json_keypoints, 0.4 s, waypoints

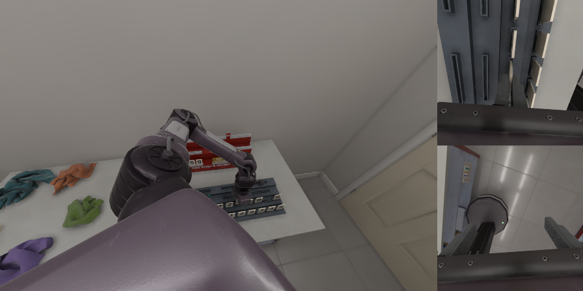R 399 -321 444, 0 0 -100, 0 -100 0, 110. L 360 272 97, 0 0 -100, -41 -91 0, 3. Base. Head 57 46. Camera 99 67 840, 37 58 -73, 84 -55 0
{"right": {"points": [399.0, -320.8, 563.6, 398.7, -255.6, 443.7, 398.8, -385.6, 443.5]}, "left": {"points": [360.3, 271.8, 216.7, 355.6, 261.4, 96.7, 365.0, 282.4, 96.7]}, "base": [0.0, 0.0, 0.000], "head": [0.994, 0.811]}

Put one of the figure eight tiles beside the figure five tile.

{"right": {"points": [398.7, -321.0, 563.6, 398.6, -255.7, 443.7, 398.7, -385.7, 443.5]}, "left": {"points": [358.1, 310.2, 280.9, 354.1, 301.4, 160.9, 362.2, 319.6, 161.0]}, "head": [0.992, 0.811]}
